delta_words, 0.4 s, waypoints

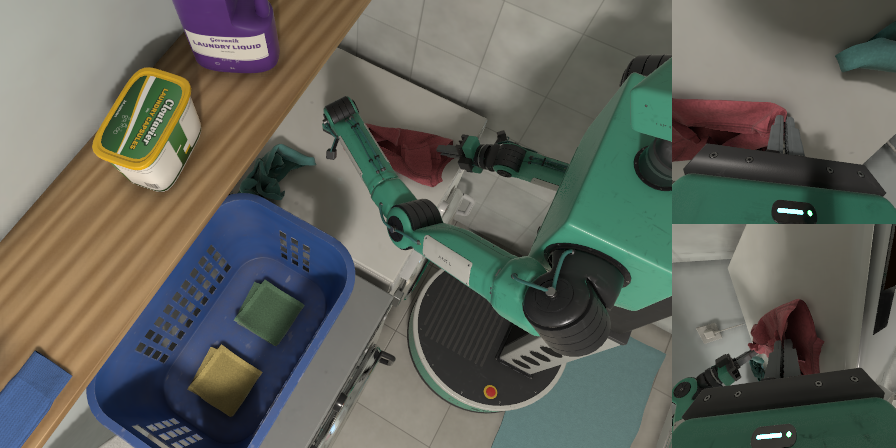R 284 1367 763, -74 51 44, 44 86 -26, 2. L 5 1363 790, 6 98 18, -86 -4 50, 3. Base. Camera 1403, -2 93 36, 100 2 0

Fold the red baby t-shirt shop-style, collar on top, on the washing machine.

R right 8 up 9 away 10 tipaway 0 close 2 L right 0 tipaway 0 close 3 B500500500
